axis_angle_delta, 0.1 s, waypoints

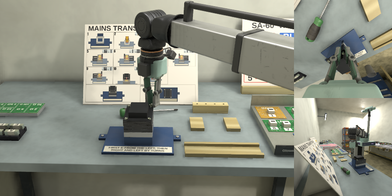R 606 -581 104, 0 0 -100, -83 56 0, 13. Base. Camera 566 285 505, 6 -91 -41, -100 -6 -2

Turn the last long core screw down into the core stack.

position: 0.6 -0.2 0.0; rotation: 0.00 0.00 1.00 35.5; gripper: 0.0
base: 0.0 0.0 0.0
